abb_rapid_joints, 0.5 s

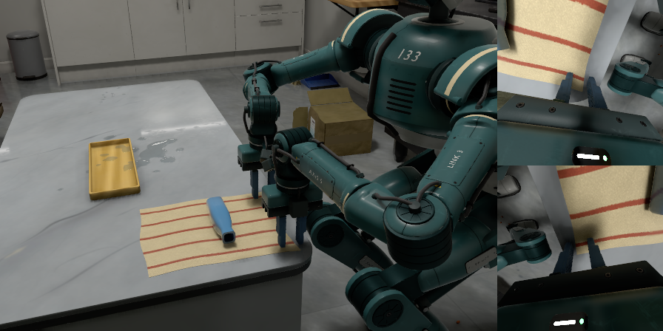R joints 66 33 -80 115 69 -95 -13, 374 -89 13, 2 0 -100, 100 4 2, 28. L joints 65 37 -79 118 70 -95 -10, 371 114 13, 1 0 -100, -100 -4 -1, 28. Torso joints 72. Base. Camera 638 896 589, -20 -87 -44, -97 24 -2
T_ROB_R: MoveAbsJ [65.5,32.7,-79.7,115.1,69.1,-95.4,-12.7], vmax, fine, tool0;
T_ROB_R: g_MoveTo 27.9;
T_ROB_L: MoveAbsJ [65.1,37.5,-79.2,117.6,69.9,-94.6,-10.5], vmax, fine, tool0;
T_ROB_L: g_MoveTo 27.6;
Set_torso [72.3];
Set_base [0.0,0.0,0.0];

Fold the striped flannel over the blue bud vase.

T_ROB_R: MoveAbsJ [65.2,32.7,-79.8,114.3,69.6,-95.1,-13.3], vmax, fine, tool0;
T_ROB_R: g_MoveTo 14.2;
T_ROB_L: MoveAbsJ [64.6,37.4,-79.7,116.6,70.1,-94.2,-11.6], vmax, fine, tool0;
T_ROB_L: g_MoveTo 14.1;
Set_torso [71.1];
Set_base [0.0,-0.1,0.0];
